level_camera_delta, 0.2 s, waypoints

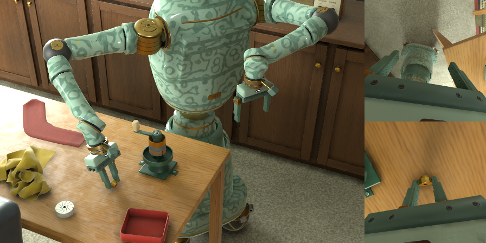R -241 1242 1379, 26 95 -19, -59 0 -81, 29. L 232 1129 1604, 0 100 1, -87 0 -49, 110. Camera 1268, -1 59 81, 100 1 0

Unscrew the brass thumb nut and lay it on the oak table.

R501500500511501516488 L500500500
